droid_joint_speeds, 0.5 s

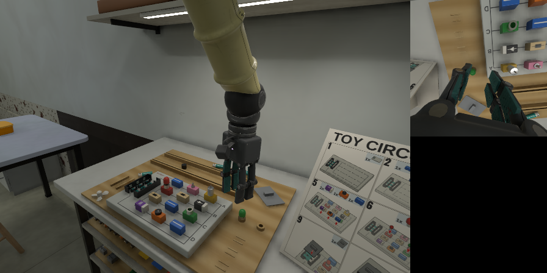R joints 141 25 -25 97 -4 -39 20, 662 -627 901, -1 1 -100, 78 63 -1, 40. Torso joints 596. Camera 197 -602 1213, 93 12 -35, 13 -99 1

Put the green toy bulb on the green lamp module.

[-0.04, 0.15, 0.06, -0.03, -0.19, 0.05, -0.38, 0.64, 0.000]
